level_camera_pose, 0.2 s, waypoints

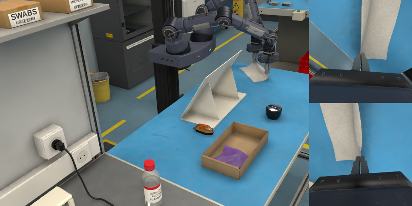R 632 829 1864, 0 100 0, 99 0 11, 2. L 611 831 2064, -1 100 0, -99 -1 -11, 2. Base. Camera 880, -4 47 88, 100 8 0
R658707716500600500599500511002 L653708766499600500401499489002 B500500500

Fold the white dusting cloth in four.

R660711716500600500599500511000 L655711766500600500401500489000
